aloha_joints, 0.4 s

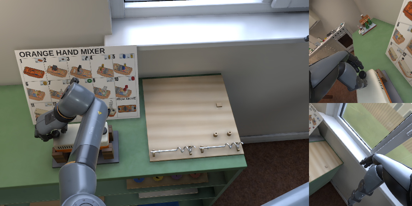R joints 25 90 27 107 -89 104 -157, 421 -331 405, 0 0 -100, 100 -1 0, 96, tips 17 -13 122, 29 106 123, 6 107 125, -18 107 121. L joints 100 83 -113 96 73 -81 116, 608 481 159, 1 0 -100, -16 -99 0, 31, tips 17 -23 123, 26 -70 125, 6 -70 124, -13 -40 66. Torso joints 601. Camera 104 381 1011, 48 -24 -84, -41 -91 4
[1.753, 1.441, -1.966, 1.680, 1.273, -1.415, 2.017, 0.33, 0.017, -0.023, 0.123, 0.026, -0.070, 0.125, 0.006, -0.070, 0.124, -0.013, -0.040, 0.066, 0.434, 1.577, 0.465, 1.860, -1.550, 1.814, -2.734, 1.00, 0.017, -0.013, 0.122, 0.029, 0.106, 0.123, 0.006, 0.107, 0.125, -0.018, 0.107, 0.121, 0.601]

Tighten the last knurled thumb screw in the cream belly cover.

[1.666, 1.117, -1.886, 1.180, 1.630, -1.795, 2.493, 0.33, 0.017, -0.022, 0.123, 0.026, -0.070, 0.125, 0.006, -0.070, 0.124, -0.013, -0.040, 0.066, 0.431, 1.574, 0.469, 1.863, -1.552, 1.815, -2.733, 1.00, 0.017, -0.013, 0.122, 0.029, 0.106, 0.124, 0.006, 0.107, 0.125, -0.018, 0.107, 0.121, 0.602]
